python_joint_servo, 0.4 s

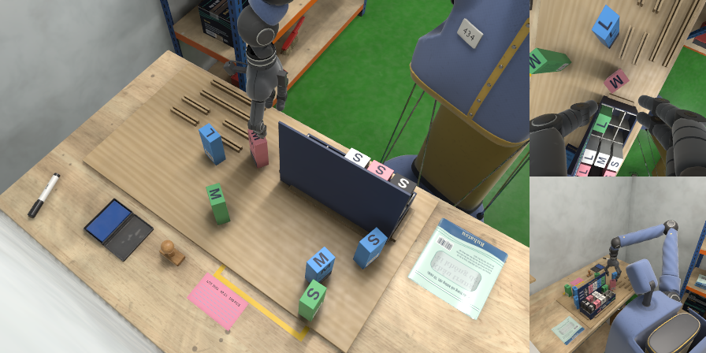R joints 138 37 -128 120 -65 30 -46, 649 -206 1103, -2 3 -100, -84 -54 0, 66, tips 0 -45 177, 15 43 178, -15 43 178. Torso joints 647. Base. Camera 1016 328 1916, -28 -43 -86, -80 60 -5
arm.servo_j([2.405, 0.653, -2.233, 2.093, -1.141, 0.520, -0.810])
arm.gripper.move(0.066)
arm.move_thumb(0.000, -0.045, 0.177)
arm.move_index(0.015, 0.043, 0.178)
arm.move_middle(-0.015, 0.043, 0.178)
torso.move(0.647)
base.move(0.000, 0.000, 0.000)

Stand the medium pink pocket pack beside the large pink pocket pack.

arm.servo_j([2.364, 0.665, -2.242, 2.066, -1.170, 0.473, -1.362])
arm.move_middle(-0.015, 0.044, 0.178)
